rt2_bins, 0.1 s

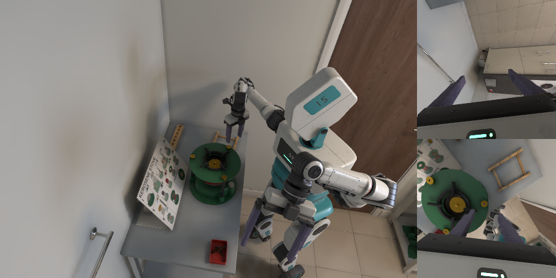R 236 -333 305, 1 1 -100, -99 -17 -1, 70. L 551 341 618, 48 28 -83, -76 60 -24, 128. Base. Camera 878 569 1398, -33 -62 -71, -90 44 4

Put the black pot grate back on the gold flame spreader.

0 125 125 128 128 128 128 116 128 128 128 128 128 128 0 128 128 128
